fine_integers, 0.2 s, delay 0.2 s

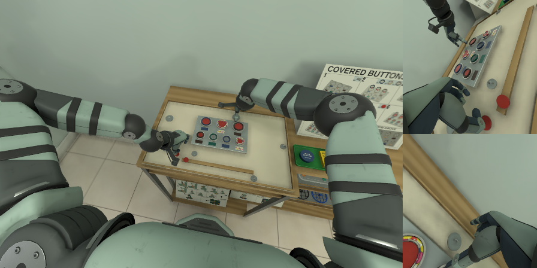R 637 -67 53, 0 0 -100, 100 -10 0, 59, tips 13 -10 103, 13 86 105, 5 36 62, -8 34 56. L 418 147 35, 0 -2 -100, -90 43 -1, 20, tips 14 -17 91, 14 -62 92, 5 -37 62, -8 -34 55. Base. Head 10 57. Camera 124 14 623, 53 9 -84, 17 -98 0
63710,-6733,5309,23227,21086,-6,5850,1250,-1015,10335,1278,8553,10494,519,3637,6191,-821,3357,5550,41784,14657,3521,16729,-26429,237,1962,1400,-1708,9073,1362,-6177,9169,512,-3683,6198,-826,-3388,5503,0,0,0,1738,9955

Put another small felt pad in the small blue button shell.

63707,-6719,5295,23231,21087,-8,5854,1288,-976,10336,1241,8816,10429,520,3657,6116,-824,3372,5484,39437,16510,2343,16712,-26423,202,1953,1395,-1730,9073,1374,-6137,9162,513,-3684,6209,-825,-3368,5475,-15,11,0,1740,9946
